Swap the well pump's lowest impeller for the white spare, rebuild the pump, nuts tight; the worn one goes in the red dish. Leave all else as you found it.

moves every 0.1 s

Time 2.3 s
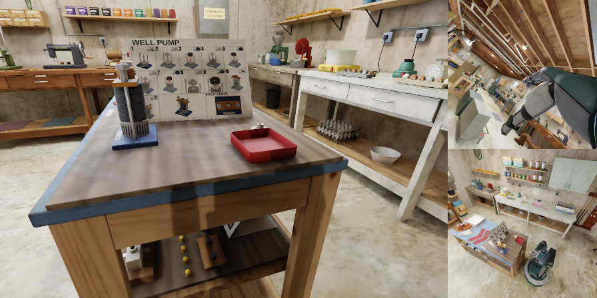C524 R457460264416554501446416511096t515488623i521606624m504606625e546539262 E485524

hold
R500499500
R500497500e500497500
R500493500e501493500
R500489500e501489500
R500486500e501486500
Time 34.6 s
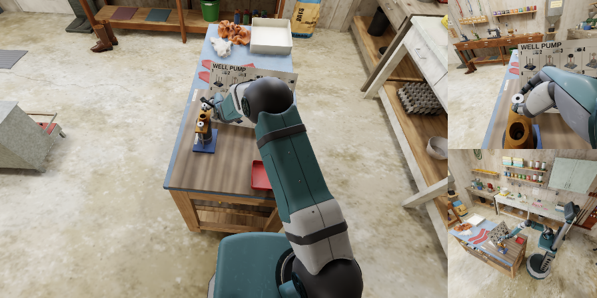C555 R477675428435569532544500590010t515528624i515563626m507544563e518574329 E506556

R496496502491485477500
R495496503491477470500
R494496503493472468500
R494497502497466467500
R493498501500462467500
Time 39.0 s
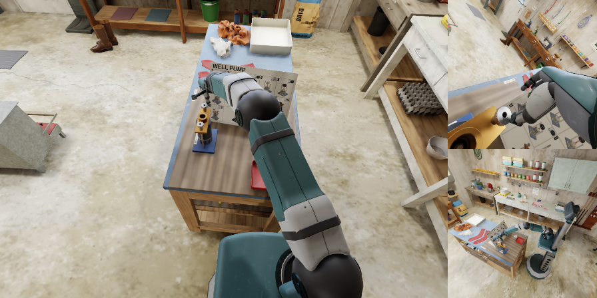C555 R475673441496599513468487594040t511508624i515583626m506543574e515586333 E506556

R477499500501497500500t504505500
R479499488501497500500t507503500
R488500480500498500500t508499501
R500501478t507495501
R512501481500501500500
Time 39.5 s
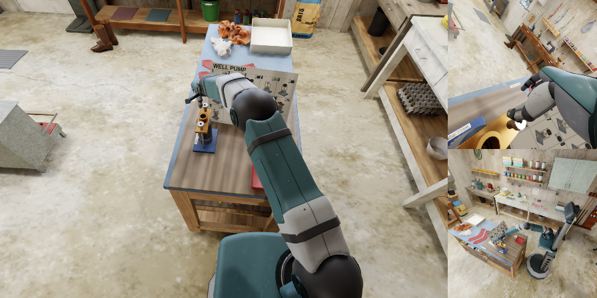C555 R469673435495599513464486592035t518513625i515583626m506543574e513583331 E506556

R520500491500503500500t499497500
R522499500500503500500t497498500
R519499511500503500500t494498500
R513499519500503500500t493501499
R501500522500501500500t493505499
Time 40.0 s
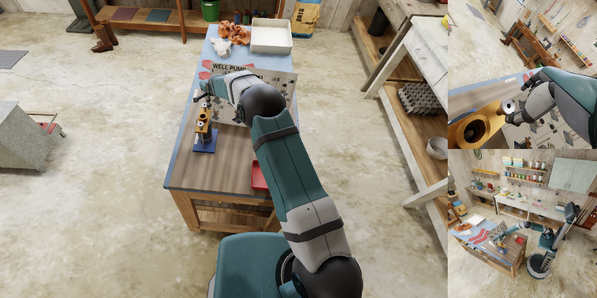C555 R477673438495599513469486594043t515505624i515583626m506543574e516580332 E506556

R489500520t496507499
R481500510500498500500t499506500
R477499500500497500500t502505500
R480499489501497500500t505504501
R487500481500497500500t507500501
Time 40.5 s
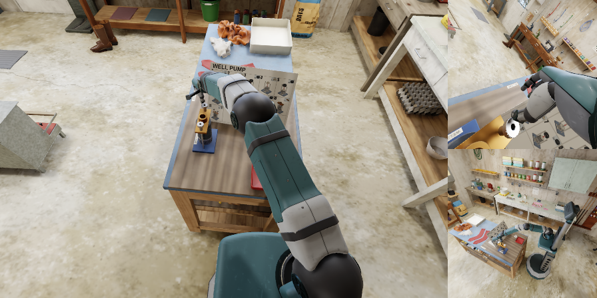C555 R468672439495599513465486593030t511518623i515583626m506543574e513587333 E506556

R499501478500499500500t507496501
R511501480t505493501
R520501489500502500500t502492501
R524500500500503500500t499493500
R520500511499503500500t496494500
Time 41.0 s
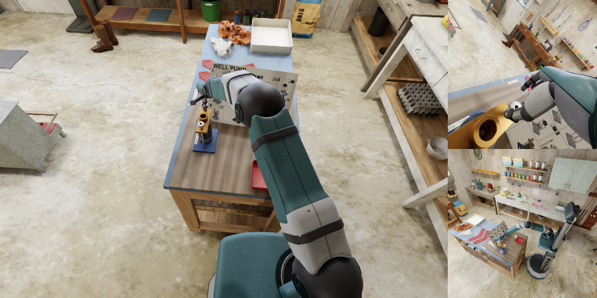C555 R475672434495599513467486593041t521508625i515583626m506543574e515578331 E506556

R513500519499503500500t493498500
R501500522500501500500t493503500
R490500520t495507500
R481500511501498500500t498509500
R476499501501497500500t502509500
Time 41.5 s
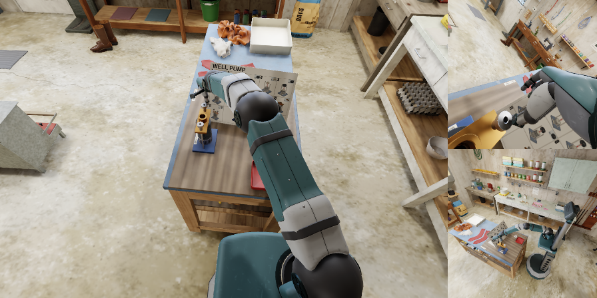C555 R472672442495599513467486593039t507509624i515583626m506543574e515587333 E506556

R479499489500497500500t506507500
R487500480500498500500t509502500
R499501478t509497501
R511501480t506494501
R520500490500502500500t502494501
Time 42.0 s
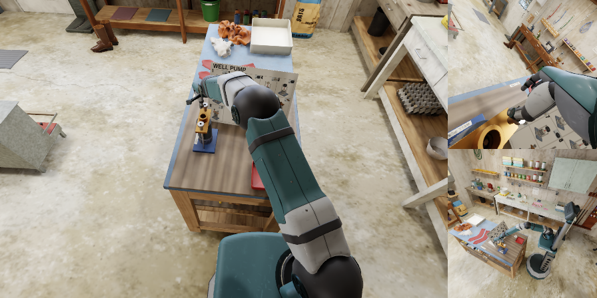C555 R470672434495599513465486592033t518515624i515583626m506543574e513580330 E506556

R523500501499503500500t499495500
R519500512499503500500t496496500
R513500519500503500500t493499500
R501500522t493503500
R489499520500499500500t495507500
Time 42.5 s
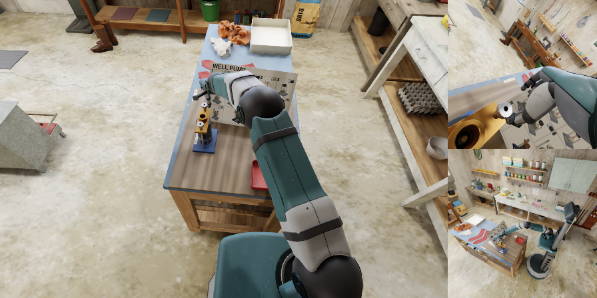C555 R476672440495599513469486594043t513506624i515583626m506543574e516582332 E506556

R480499512500498500500t499508500
R477499501501497500500t502507500
R480499489501497500500t506506500
R487500481500497500500t508501501
R498501478t507496501
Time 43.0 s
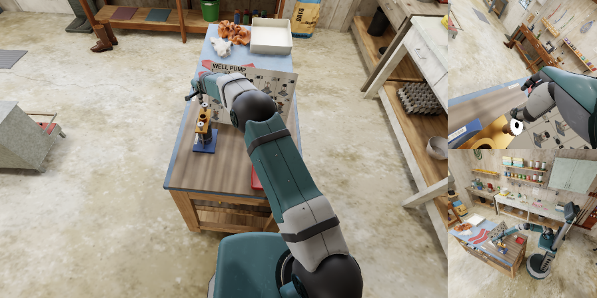C555 R468672437495599513464486592030t514519624i515583626m506543574e513585332 E506556

R510501480500501500500t505493501
R522501487500503500500t502492500
R528501494500504500500t500493500
R520502498t496494500
R508500500t495497500
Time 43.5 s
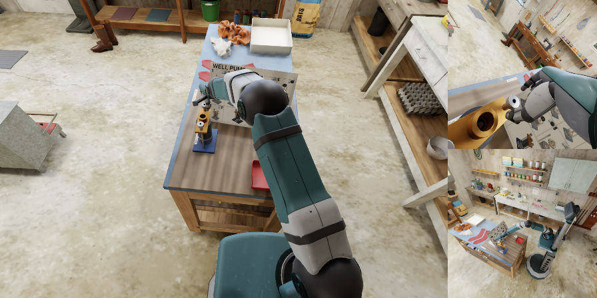C555 R477672432495599513468486594039t518509624i515583626m506543574e516576330 E506556

Rt497500500
Rt498502500
hold
hold
hold
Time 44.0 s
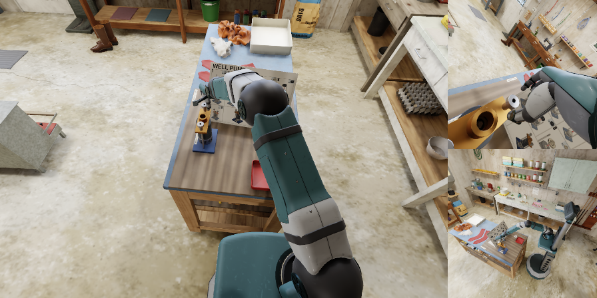C555 R477672432495599513468486594038t515510624i515583626m506543574e516576330 E506556

R499500500
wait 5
R501500500
hold
R501500500
R501500500
hold
R501500502
R501499512500501500500
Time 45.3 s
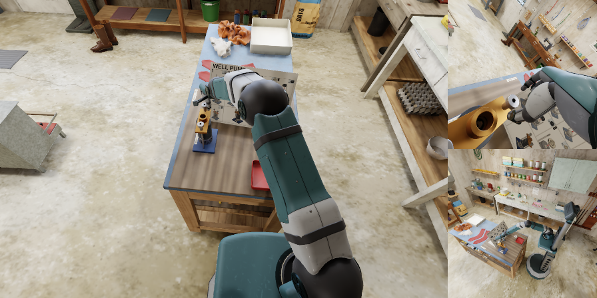C555 R477672433496599513468486594038t515510624i515583626m506543574e516576330 E506556

R501499522
R496499524
R489499519
R482500509500498500500t501502500
R477500500500497500500
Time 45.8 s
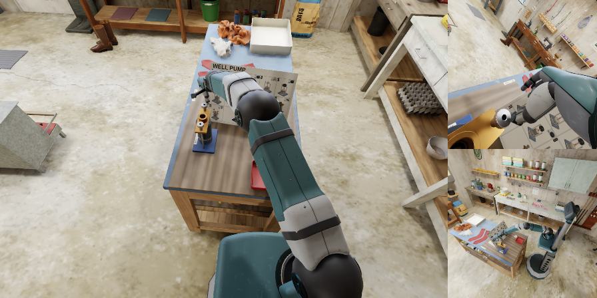C555 R474672442496599513468487594038t511510624i515583626m506543574e515587333 E506556

R480500489500497500500t505502500
R488500481500498501500t507498501
R500500477t507495501
R511501480t504493501
R521500490500502500500t501495500
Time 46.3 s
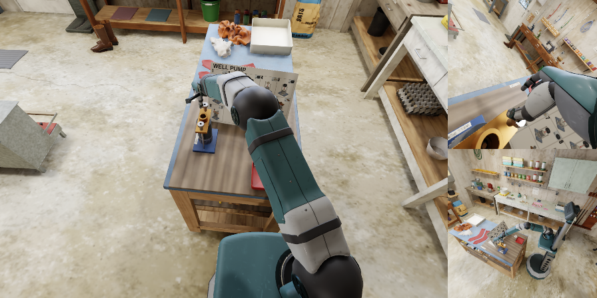C555 R470672434495599513465486593036t519513625i515583626m506543574e513580331 E506556

R524500500500503500500t498496500
R524500511500504500500t496498499
R520500521500504500500t494501499
R504500526500502500500t494504499
R487501524500499500500t498503500
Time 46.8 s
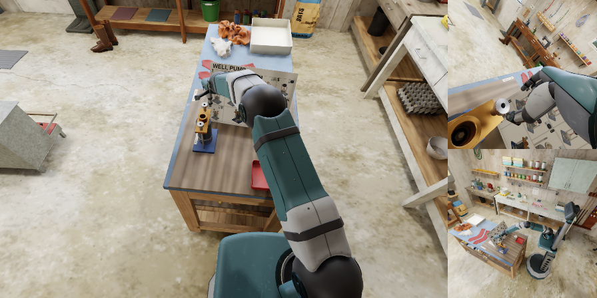C555 R478672440495599513470486595039t516509624i515583626m506543574e517583333 E506556

R474500513500497500500
R470499500501496500500
R474499484501495500500
R484499474501496500500
R499499470
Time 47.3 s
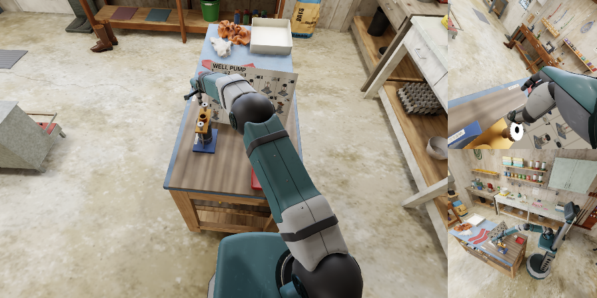C555 R467672438495599513464486592038t515511624i515583626m506543574e512585332 E506556

R514500474500501500500
R526501487499503500500
R529502499499504500500
R520502503499503500500
hold
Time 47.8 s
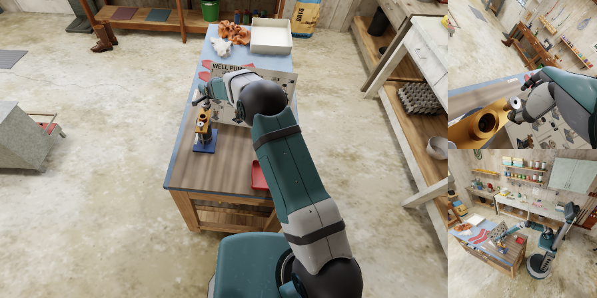C555 R476672432495599513468486594038t515511624i515583626m506543574e516576329 E506556

hold
hold
R502500501
hold
hold
